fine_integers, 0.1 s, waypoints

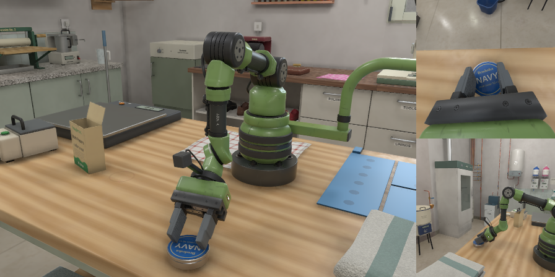R 414 16 904, 81 10 -58, 12 -99 0, 44. Camera 874 310 1271, -83 -46 -32, -48 87 0
41356,1577,90418,-27338,-1696,-14197,4351

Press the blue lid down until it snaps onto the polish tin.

41460,1585,90811,-27438,-1472,-14183,4351
